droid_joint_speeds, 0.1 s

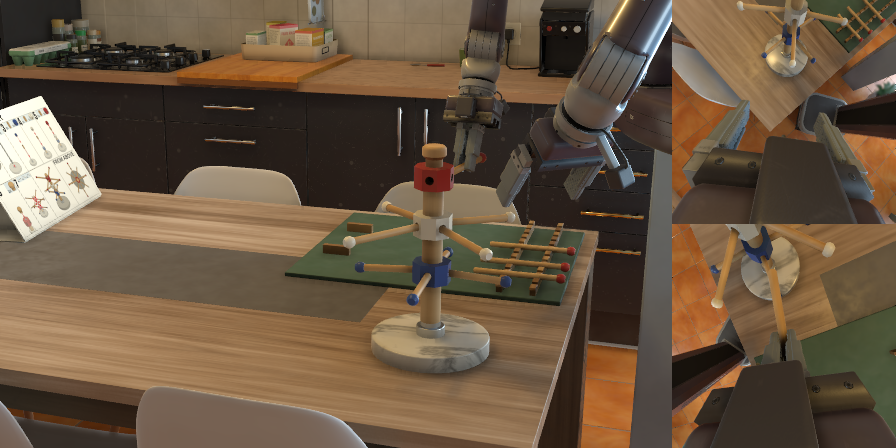R joints 41 42 0 133 -100 -25 17, 351 -314 1016, 28 31 -91, 69 -72 -4, 11. L joints 19 18 45 79 -135 -58 45, 453 179 1099, 5 -62 -79, -100 -8 0, 94. Torso joints 851. Base. Camera 1072 1366 1445, -26 -92 -29, -96 27 -1

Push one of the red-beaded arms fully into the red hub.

[-0.54, -0.13, -0.16, -0.04, -0.40, -0.05, 0.55, 1.00, 0.00, -0.01, 0.00, 0.01, 0.00, 0.00, 0.00, 0.00, -0.001, 0.000, 0.000, 0.00]
